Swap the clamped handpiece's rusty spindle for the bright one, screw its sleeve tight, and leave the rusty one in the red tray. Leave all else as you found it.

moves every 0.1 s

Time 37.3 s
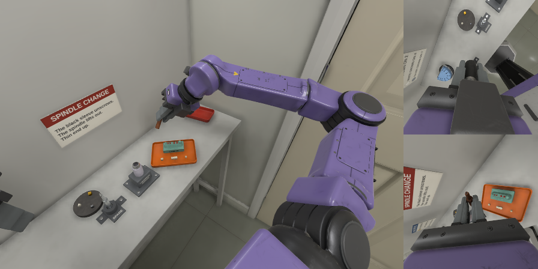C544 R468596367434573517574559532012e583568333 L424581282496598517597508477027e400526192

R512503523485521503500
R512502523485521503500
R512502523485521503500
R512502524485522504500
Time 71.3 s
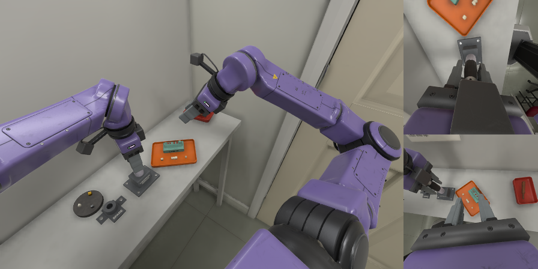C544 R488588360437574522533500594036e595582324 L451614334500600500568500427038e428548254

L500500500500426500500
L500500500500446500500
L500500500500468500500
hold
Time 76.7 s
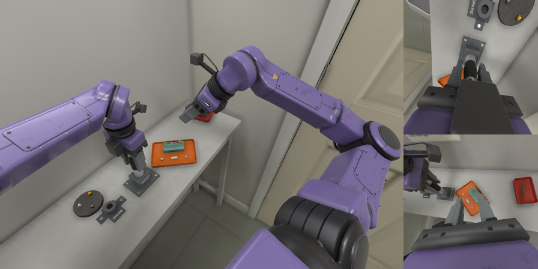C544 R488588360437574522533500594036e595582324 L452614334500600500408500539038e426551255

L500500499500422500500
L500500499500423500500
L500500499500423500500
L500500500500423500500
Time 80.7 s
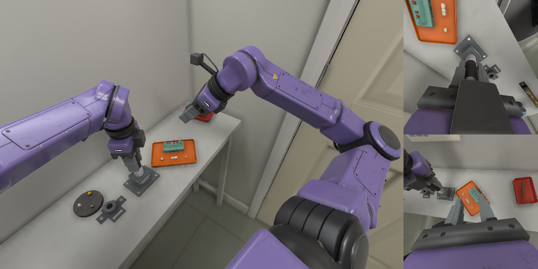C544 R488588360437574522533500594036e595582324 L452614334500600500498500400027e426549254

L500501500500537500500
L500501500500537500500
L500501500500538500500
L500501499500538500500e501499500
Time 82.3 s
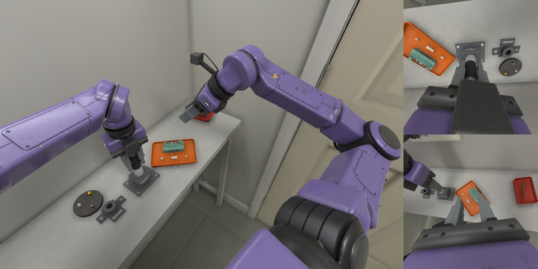C544 R488588360437574522533500594036e595582324 L452614334500600500420500440028e426550254

L499500500500538500500
hold
L500500499500512500500
hold
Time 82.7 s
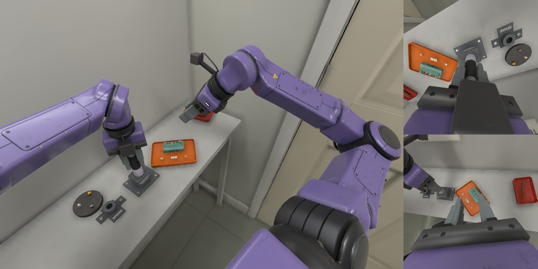C544 R488588360437574522533500594036e595582324 L451614334500600500407500462027e426550254

hold
hold
L500500499500503500519
hold
hold
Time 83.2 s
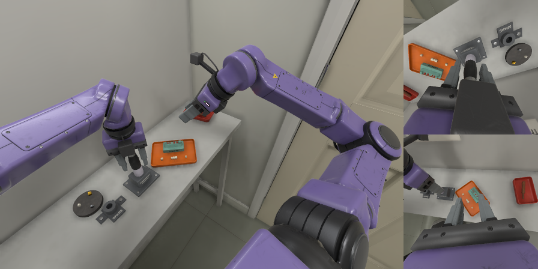C544 R488588360437574522533500594036e595582324 L451614334500600500407500464046e426550255

hold
L501498500
L500491500
L500480499
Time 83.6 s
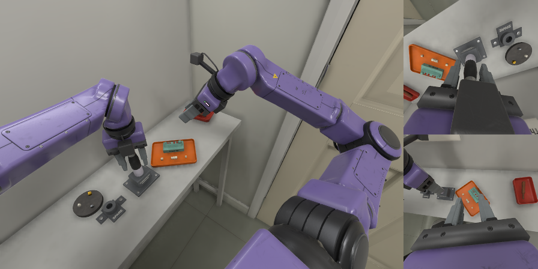C544 R488588360437574522533500594036e595582324 L452613334500600500406500465046e426550254

L500464499
L500450499501500500500
L500440499504500500500
L499437498508500500500
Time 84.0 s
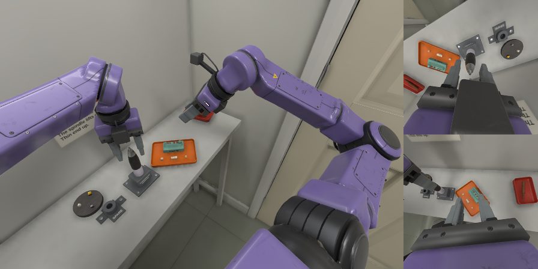C544 R488588360437574522533500594036e595582324 L451600334500600501406500465046e428545253

L497442491515500500500
L495451483520500501500e466463456
L493463472524500501500
L493473464525500501500
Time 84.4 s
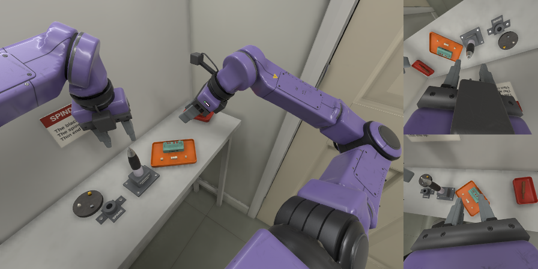C544 R488588360437574522533500594036e595582324 L450585331499599516406505465046e420534241

L493482460525500501500
L494488460523501500500
L495492465518501500500
L496494471513501500500
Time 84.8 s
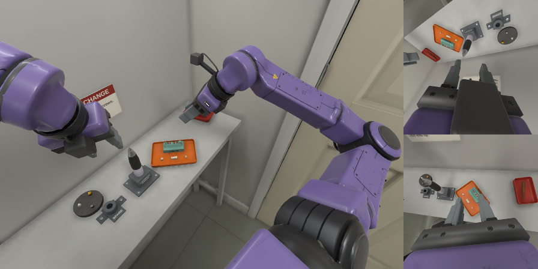C544 R488588360437574522533500594036e595582324 L448579318498590544406514468046e405530222

L498497481
hold
L500500496501500500500
hold
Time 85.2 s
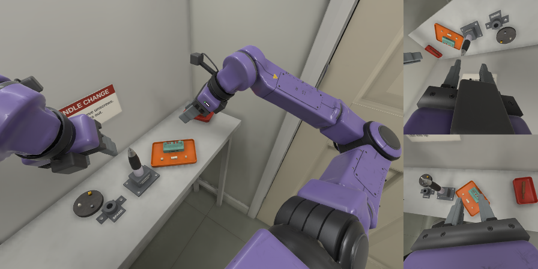C544 R488588360437574522533500594036e595582324 L447578314498587550406516469046e402529216

hold
hold
hold
hold
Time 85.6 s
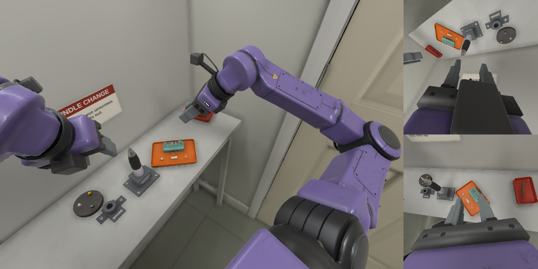C544 R488588360437574522533500594036e595582324 L447578313498586550406516469046e402529216

hold
hold
hold
hold
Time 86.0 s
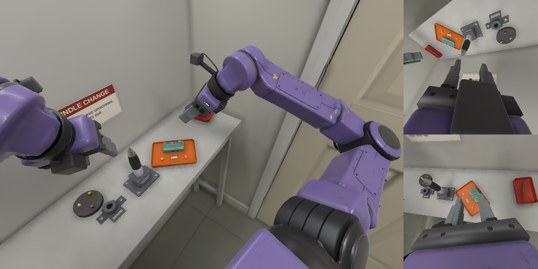C544 R488588360437574522533500594036e595582324 L447578313498586550406516469046e402529216

done
